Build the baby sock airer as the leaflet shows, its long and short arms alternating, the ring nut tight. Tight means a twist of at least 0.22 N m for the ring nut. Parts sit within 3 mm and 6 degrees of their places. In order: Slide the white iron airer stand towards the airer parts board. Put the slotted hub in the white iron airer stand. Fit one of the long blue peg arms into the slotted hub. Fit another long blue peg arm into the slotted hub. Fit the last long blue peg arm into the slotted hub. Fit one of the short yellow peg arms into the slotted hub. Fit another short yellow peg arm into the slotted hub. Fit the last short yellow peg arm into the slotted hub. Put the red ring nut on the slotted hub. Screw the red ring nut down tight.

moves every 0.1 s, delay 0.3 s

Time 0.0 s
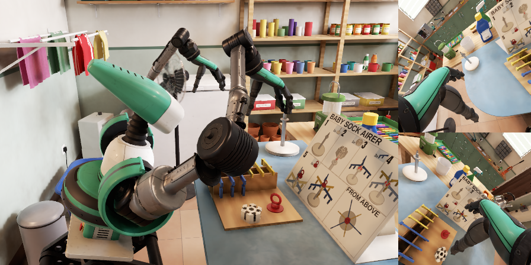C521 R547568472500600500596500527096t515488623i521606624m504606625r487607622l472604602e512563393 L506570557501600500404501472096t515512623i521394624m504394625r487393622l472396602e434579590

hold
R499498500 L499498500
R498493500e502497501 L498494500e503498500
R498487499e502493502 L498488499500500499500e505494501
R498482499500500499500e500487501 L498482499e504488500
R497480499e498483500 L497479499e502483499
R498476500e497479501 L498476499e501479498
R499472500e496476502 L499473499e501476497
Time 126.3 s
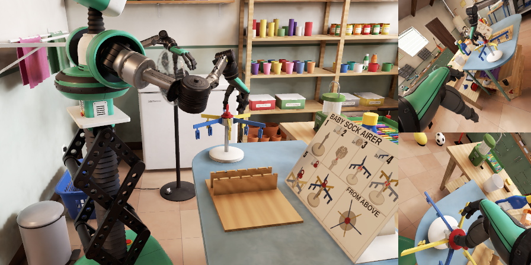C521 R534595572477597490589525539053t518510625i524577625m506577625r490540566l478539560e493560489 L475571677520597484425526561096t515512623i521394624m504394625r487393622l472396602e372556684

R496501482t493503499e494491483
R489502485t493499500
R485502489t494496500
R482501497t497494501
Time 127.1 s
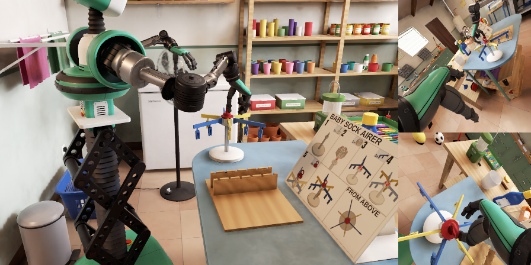C521 R533595564478597490589524539040t512522623i524577625m506577625r490540566l478539560e490556481 L475571676520597484425526561096t515512623i521394624m504394625r487393622l472396602e372556684

R503500516t505497500
R509499514t506500501
R513499510t506503501
R515499504
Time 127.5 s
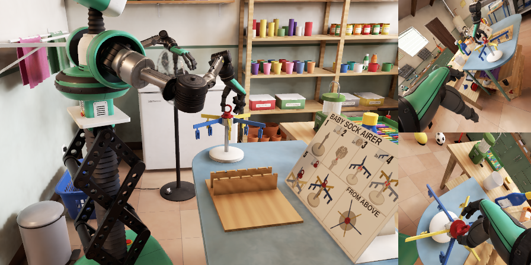C521 R530595568478597490589524539049t510513624i524577625m506577625r490540566l478539560e491558484 L475571676520597484425526561096t515512623i521394624m504394625r487393622l472396602e372556685

R516500498t504507500
R514500492t502508500
R511500487t499509499
R505500483t496509499
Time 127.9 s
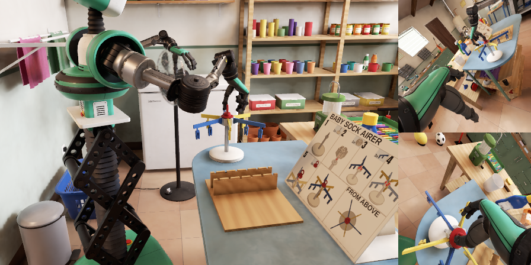C521 R534595572477597490589525539053t516509625i524577625m506577625r490540566l478539560e493559489 L475571676520597484425526561096t515512623i521394624m504394625r487393622l472396602e372556685

R499501482t494505499
R492502484t492501500
R487502487t492497500
R483501494t495494500
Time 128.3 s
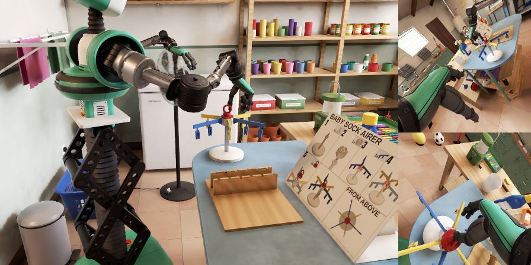C521 R538595569478597491589524539043t522519624i524577625m506577625r490540566l478539560e493559487 L475571677520597484425526561096t515512623i521394624m504394625r487393622l472396602e372556685

R482501500500499500500t498492501
R484498502502490497500t501491501
R488493500504477493500t503491501
R487488499507465490500t504493501
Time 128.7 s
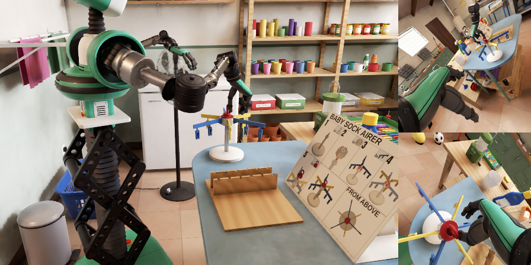C521 R534595564478597490589524539039t512524623i524577625m506577625r490540566l478539560e490557481 L476571676520597484425526561096t515512623i521394624m504394625r487393622l472396602e372556684

R484485500510458490500t504497500
R486489500511454493500t502501500
R494494500510454495500t501503500
R500498500507466497500
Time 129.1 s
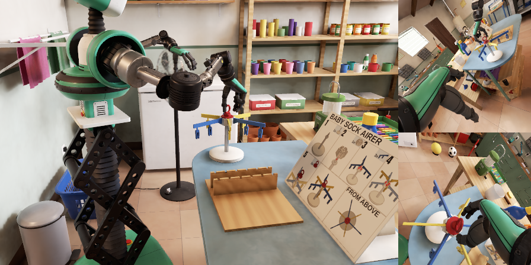C521 R529593564489599490576515563048t513514624i524577625m506577625r490540566l478539560e486553474 L475571677520597484425526561096t515512623i521394624m504394625r487393622l472396602e372556685

R501499501504484499500
hold
R500500500
R500500499500499500500
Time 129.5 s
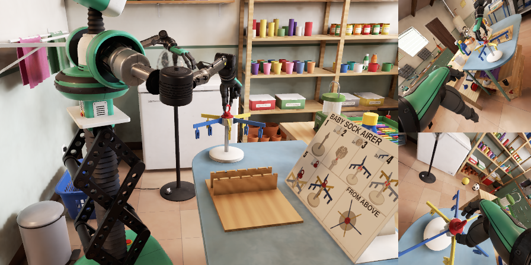C521 R526590565501600499528501596047t515516624i524577625m506577625r490540566l478539560e482549468 L475571676520597484425526561096t515512623i521394624m504394625r487393622l472396602e372556685

R500500499500487500500
R500500500500469500500e510510513
R500500500500457500500
R501499501500453500500
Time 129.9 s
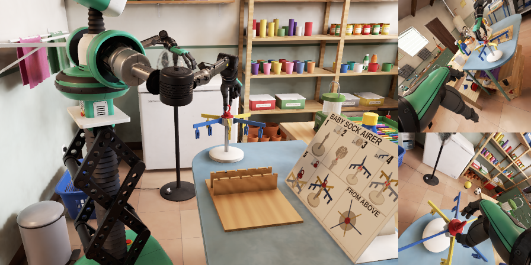C521 R526590565501600500524500597046t515516624i524577625m506577625r490540566l478539560e482549468 L475571676520597484425526561096t515512623i521394624m504394625r487393622l472396602e372556685

R500499501500452500500
R500499501500453500500
R499499500500466500500
R499499500499484501500
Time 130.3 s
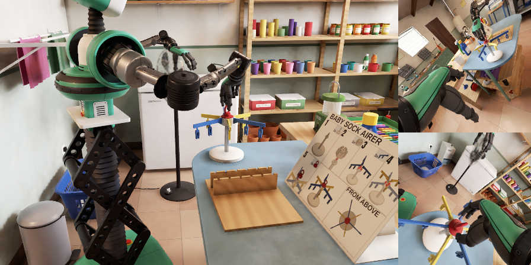C521 R526590565501600500473500596046t515516624i524577625m506577625r490540566l478539560e487554476 L475571676520597484425526561096t515512623i521394624m504394625r487393622l472396602e372556685

R499500499499496500500
hold
R500500499500500500500t500501500
R501501500500496500500t500505500i500496500m500496500
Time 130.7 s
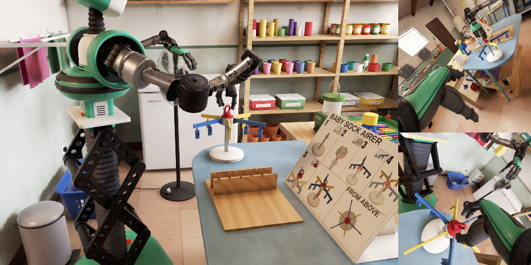C521 R526590565500600500432500574046t515516624i524577625m506577625r490540566l478539560e493559488 L475571677520597484425526561096t515512623i521394624m504394625r487393622l472396602e372556685

R502502500500491500500
R501502500500491500500t500505500i500496501m500496501
Rt500504500i500496501m500496501
Rt500504500i500495500m500495500
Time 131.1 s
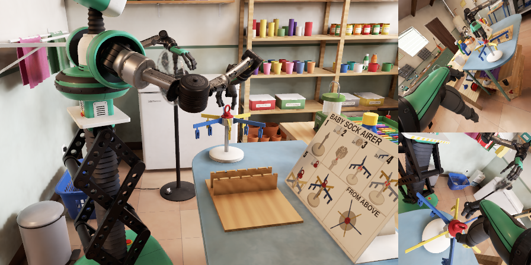C521 R526590565500600500431500572044t515517625i524576625m506576625r490540566l478539560e493559488 L475571676520597484425526561096t515512623i521394624m504394625r487393622l472396602e372556685

Rt500504500i500493500m500494500
Rt500505500i500493500m500494500
R500500500t500505500i500494500m500494500
Rt500505500i500493500m500494500
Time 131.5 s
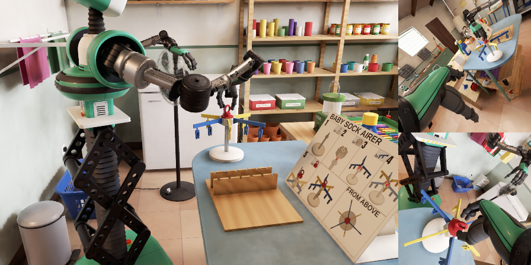C521 R526591565500600500425500566032t515523625i524570626m506570626r490540566l478539560e494559490 L475571677520597484425526561096t515512623i521394624m504394625r487393622l472396602e372556685

R500500500500506500500t500505500i500493500m500494500
R500500500499523500500t500505500i500493500m500494500
R500500500499540500500t500505500i500493500m500494500e484490464
R499501499500549500500t500505500i500493500m500494500
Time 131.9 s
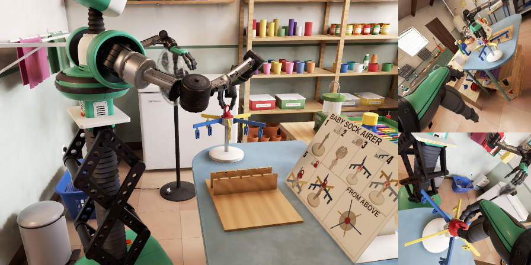C521 R526591565500600500425500566018t515529625i524562626m506563626r490540566l478539560e494559490 L475571676520597484425526561096t515512623i521394624m504394625r487393622l472396602e372556685

R499501499500551500500t500505500m500499499
R499502499500551500500
R500503500500550500500t501510497i498494498m499491496l501500499
R499503500500550499500t503523490i496488494m498483492r500500497l501500497
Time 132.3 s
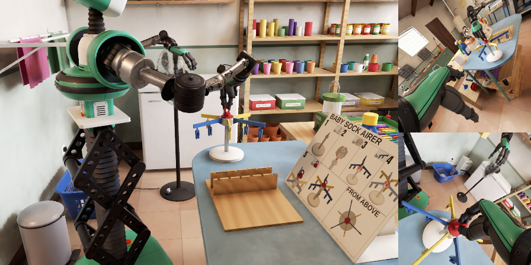C521 R526591565500600499463501593006t515535625i524553626m507559627r490540566l478539560e489556479 L475571677520597484425526561096t515512623i521394624m504394625r487393622l472396602e372556685

R499503500500550499500t505533482i495482491m498478489
R499503501500551499500i495482490m499483490r500500497l501500497
R500502501500545499500t508528485i495481490m499485492r500500497l501500498
R500501500500528500500t508520491i497485493m500489495l501500498
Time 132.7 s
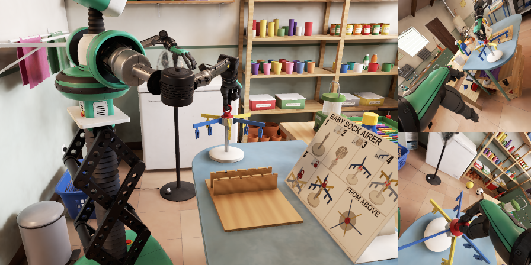C521 R526592565499600499531501595000t513540624i523550626m506555625r490540565l479539559e482549468 L475571677520597484425526561096t515512623i521394624m504394625r487393622l472396602e372556685

Rt510523489r500500497l500500498
Rt510526487i495485493m498486493l500500498
Rt511528485i496483491m498485491r500501497l500500498
R500500500499505500500l500501498
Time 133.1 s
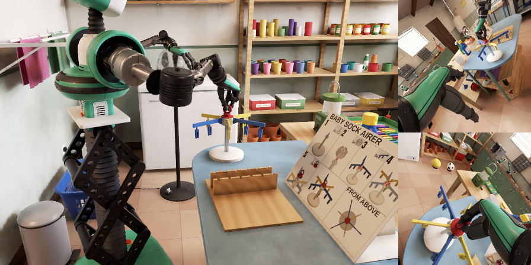C521 R526593566500600501578499563000t510542622i523548624m507553624r490540561l479539555e482550468 L475571677520597484425526561096t515512623i521394624m504394625r487393622l472396602e372556685

R500501501499519500500t510528485m496483490r500501498
R501500501499532500500r500501498l500501499
R502500501499539500500
R502500501499540501500t513529485i495485492r500501499l500501499e518523535
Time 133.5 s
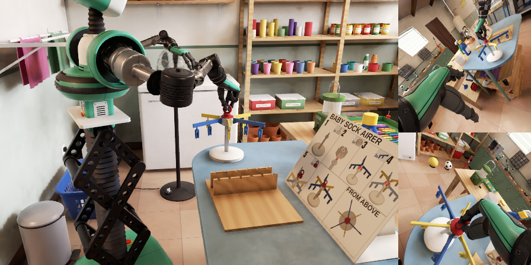C521 R526593566500600501580500560000t510543622i524547624m507552625r490541558l479540553e482550468 L475571676520597484425526561096t515512623i521394624m504394625r487393622l472396602e372556685

R503500501498541501500t510529485i495486493m496483491r500502499l500501499
R503500501498536500500
R503500500498523500500
hold
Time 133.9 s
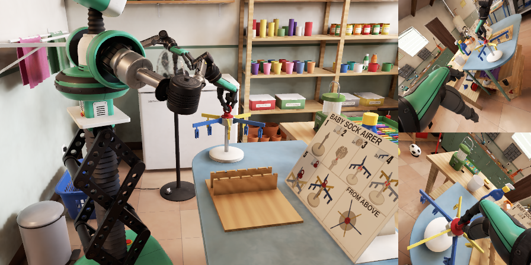C521 R526593566500600501599500516000t508543621i523545624m509553625r490542556l478541551e487558478 L475571676520597484425526561096t515512623i521394624m504394625r487393622l472396602e372556685

R502499497t517528487i498494496m496482490
hold
R502500497499505501500
R501500498499514501500
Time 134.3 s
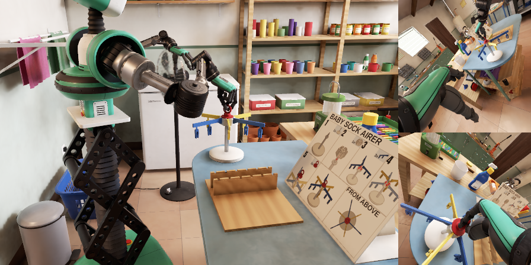C521 R526593567500600500599500484000t501545619i521540622m509553625r490543555l478542551e491563487 L475571677520597484425526561096t515512623i521394624m504394625r487393622l472396602e372556685

R500500498499520501500e508503520
R500500498499515501500
R500501497499508501500
hold
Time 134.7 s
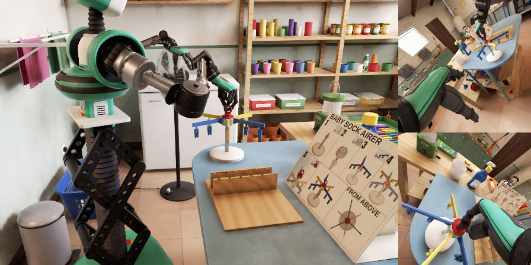C521 R527593568501600501597500477000t499546619i520540621m508554626r490543555l478542551e492564490 L475571677520597484425526561096t515512623i521394624m504394625r487393622l472396602e372556685

hold
Rt518524489i500501500m497481490
Rt517510497i502513505m498493495r500498502l501499502
Rt512486504i506533509m499511499r500498506l501498506
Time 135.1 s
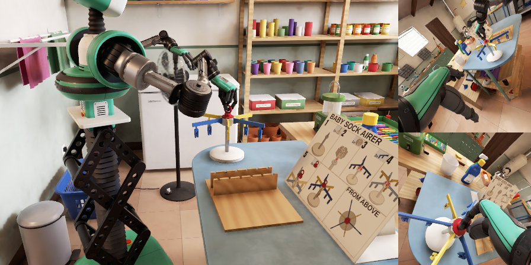C521 R527593568501600501594499466000t498547619i519535618m508554626r490543555l478542551e494565493 L475571677520597484425526561096t515512623i521394624m504394625r487393622l472396602e372556685

Rt515471506i505538507m500518500r500497507l501497506
Rt516469505i501526502m499521501r500499507l500499506
R501500496t515475502i499513499m499522501
Rt505492500m498519500r500500502l500500502
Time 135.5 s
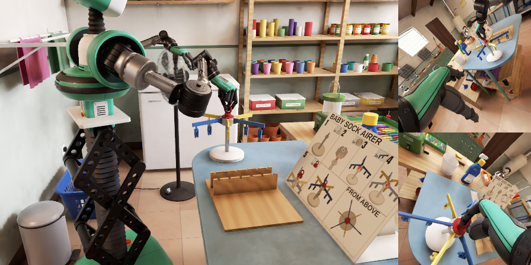C521 R527593568501600500594499466000t499544619i522549624m508556624r490541558l479540553e494565493 L475571677520597484425526561096t515512623i521394624m504394625r487393622l472396602e372556685

Rt501501500m497516501r500500502
Rm496511501
Rt499503500m498499501
Rm500492500
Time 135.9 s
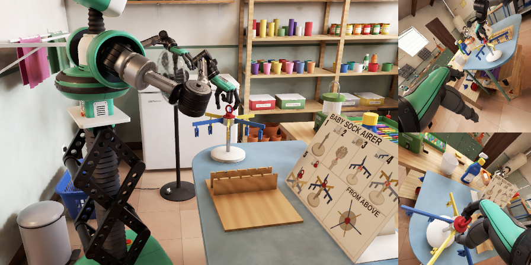C521 R526593568500600500593500464050t516512624i523576625m509577624r490540565l478539559e494565494 L475571677520597484425526561096t515512623i521394624m504394625r487393622l472396602e372556685

Rm501491500
hold
hold
Rm501495500
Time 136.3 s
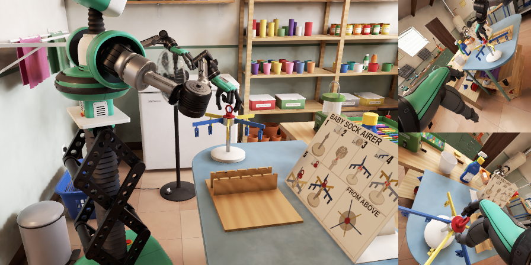C521 R526593566500600500593500464049t515516624i523577625m505583625r490540566l479539559e494565493 L475571676520597484425526561096t515512623i521394624m504394625r487393622l472396602e372556684

Rm501495500
Rm500495500
Rm500494499
hold
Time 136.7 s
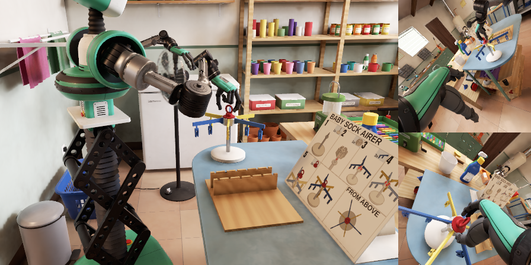C521 R527593567500600500593500464047t515516624i523577625m506580625r490540566l479539559e494565494 L475571676520597484425526561096t515512623i521394624m504394625r487393622l472396602e372556685

R499497501m500493499e501496499
R499489501e505485498
R499478500500499500500e508476497
R500467499500497500500m500492498e508471496
R502461496500492500500e504472490
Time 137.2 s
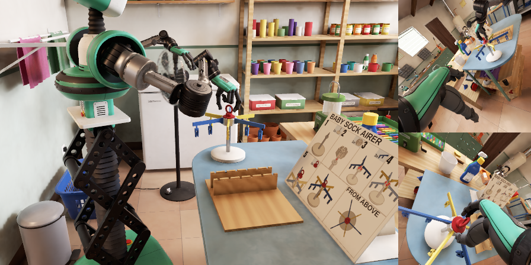C521 R527592567500600500593500464047t515516624i523577625m507580626r490540566l479539559e494564494 L475571676520597484425526561096t515512623i521394624m504394625r487393622l472396602e372556685

R510461490500480500500m500502500e496472475
R515467484500468501500m500505501
R519472481501461501500
R519475481501461500500
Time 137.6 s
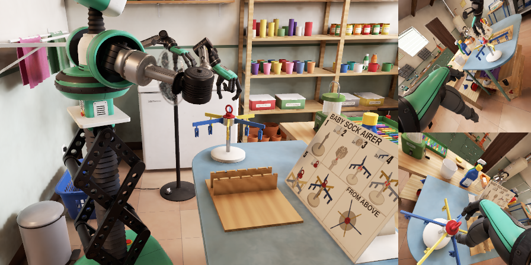C521 R527579566500600500596500472043t515516624i523577625m507572624r490540566l479539559e496554492 L475571677520597484425526561096t515512623i521394624m504394625r487393622l472396602e372556685

R518478483501463499500
R516481486501468500500
R512486489501476500500
R508491493501484500500
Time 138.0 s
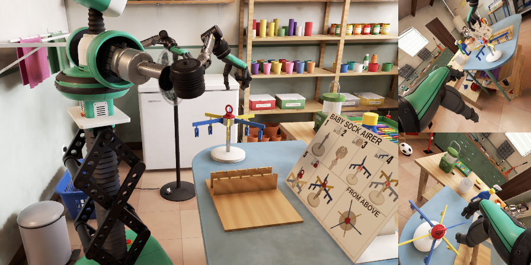C521 R535568559500600499597501523046t515516624i523577625m507577625r490540566l479539559e490545476 L475571676520597484425526561096t515512623i521394624m504394625r487393622l472396602e372556685

R504496496
R502498498501498500500
R500499500
hold
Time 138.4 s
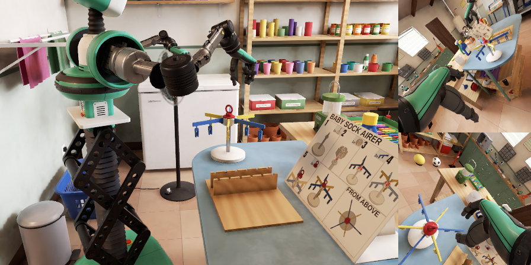C521 R539563555500600499586501552046t515516624i523577625m507577625r490540566l479539559e484541469 L475571677520597484425526561096t515512623i521394624m504394625r487393622l472396602e372556685

hold
hold
hold
hold
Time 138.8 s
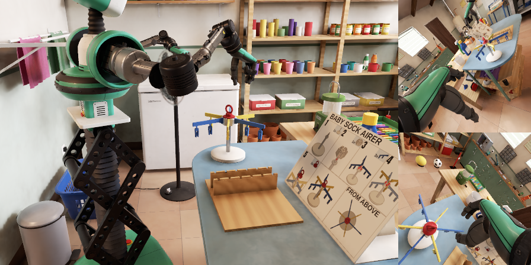C521 R539563555500600500585500552046t515516624i523577625m507577625r490540566l479539559e484541469 L475571676520597484425526561096t515512623i521394624m504394625r487393622l472396602e372556685

hold
hold
hold
hold
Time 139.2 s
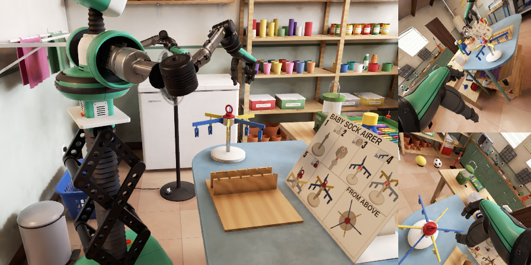C521 R539563555500600500585500552046t515516624i523577625m507577625r490540566l479539559e484541469 L475571676520597484425526561096t515512623i521394624m504394625r487393622l472396602e372556685

hold
hold
hold
hold
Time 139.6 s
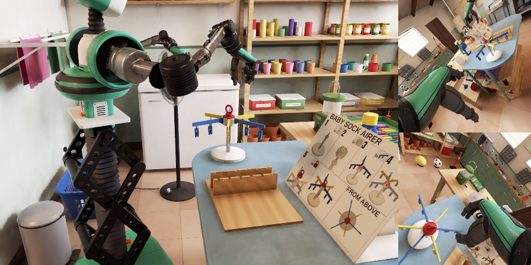C521 R539563555500600500585500552046t515516624i523577625m507577625r490540566l479539559e484541469 L475571676520597484425526561096t515512623i521394624m504394625r487393622l472396602e372556685

done
